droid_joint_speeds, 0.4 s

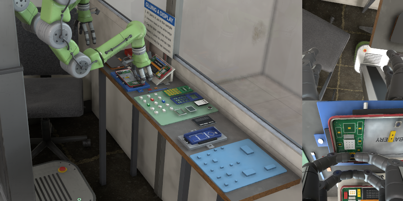R joints -12 -13 31 92 134 125 57, 466 -127 17, 18 0 -98, 0 100 0, 5, tips 19 -10 130, 18 11 131, -18 6 129, -18 -6 129. L joints 23 -37 62 90 66 -155 140, 352 314 78, 0 0 -100, 12 -99 0, 126, tips 18 74 147, 18 -74 147, -18 -74 147, -18 74 147. Torso joints 736. Base. Camera -405 -1746 961, 43 76 -49, 88 -47 5

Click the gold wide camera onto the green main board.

[0.00, 0.00, -0.04, 0.00, 0.04, -0.06, 0.04, 1.00, 0.000, 0.000, 0.000, 0.000, 0.000, 0.000, 0.000, 0.000, 0.000, 0.000, 0.000, 0.000, 0.00, 0.00, 0.01, -0.01, 0.00, 0.00, 0.01, 0.00, 0.000, 0.000, 0.000, 0.000, 0.000, 0.000, 0.000, 0.000, 0.000, 0.000, 0.000, 0.000, -0.001, 0.000, 0.000, 0.000]
